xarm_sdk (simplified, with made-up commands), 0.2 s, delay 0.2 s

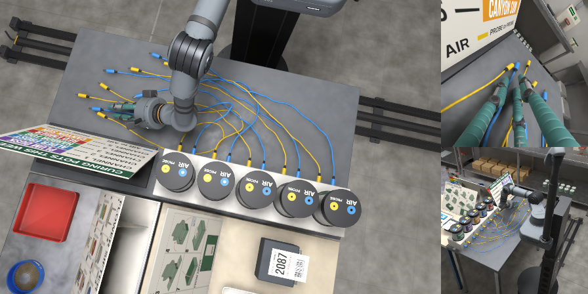R 495 -455 24, -7 -86 -50, -3 -50 86, 26. Base. Camera 769 -69 1058, -20 -1 -98, -19 98 3
arm.set_servo_cartesian([494.8, -454.7, 23.9, 120.2, 0.3, -4.3])
arm.set_gripper_position(176)
base.move(0.0, 0.0, 0.0)

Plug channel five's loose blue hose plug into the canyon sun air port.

arm.set_servo_cartesian([481.4, -475.3, 24.0, 120.2, 0.3, -4.3])
base.move(0.0, -0.1, 0.0)
